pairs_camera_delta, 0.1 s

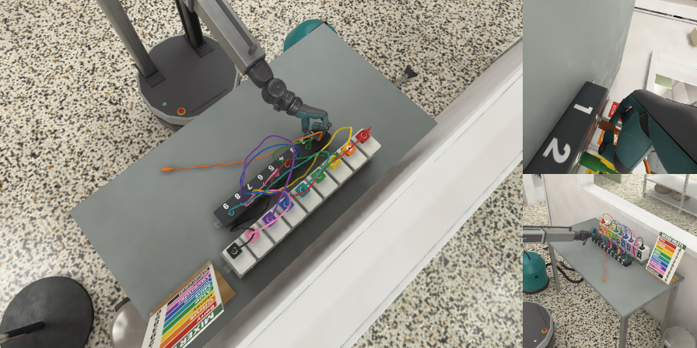R 206 -121 960, 33 93 19, 93 -35 12, 0, tips 18 36 104, 19 58 103, 7 32 70, -7 28 64, -17 31 56. Base. Camera 948, 2 -27 -96

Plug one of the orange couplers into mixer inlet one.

position x=+0 y=+2 z=+9 rotation rx=+0.0 ry=-0.1 rz=+0.0 grip=+1 thumb thumb_x=+4 thumb_y=+20 thumb_z=-13 index index_x=+5 index_y=-19 index_z=-14 middle middle_x=+0 middle_y=+0 middle_z=+0 ring ring_x=+0 ring_y=+1 ring_z=-1 little little_x=+0 little_y=+0 little_z=+0 | base forward=+0 left=+0 turn_left=+0.0
